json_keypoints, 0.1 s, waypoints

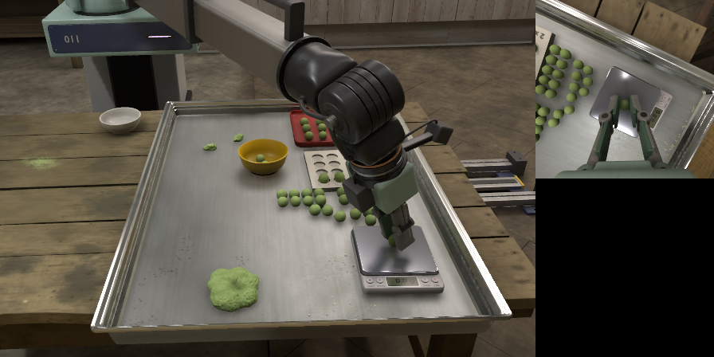R 816 534 49, -17 32 -93, 90 44 -1, 17. Camera 1375 340 494, -85 3 -53, 4 100 -2
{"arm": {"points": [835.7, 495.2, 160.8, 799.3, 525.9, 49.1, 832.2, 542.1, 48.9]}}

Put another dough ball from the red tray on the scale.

{"arm": {"points": [834.9, 495.0, 158.3, 797.1, 524.7, 46.4, 834.7, 543.2, 46.5]}}
